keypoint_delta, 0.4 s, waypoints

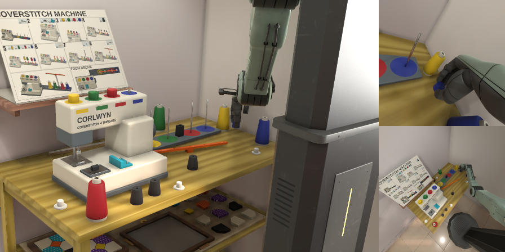R 231 545 1766, 1 99 14, 6 -14 99, 22, tips 20 33 148, 31 74 150, 8 75 150, -13 50 69. Base. Camera 615, 2 31 95, 100 -6 0

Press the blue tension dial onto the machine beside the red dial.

R459465450501499514495503485t502528491i498487496m499487494r500501499 B500500500
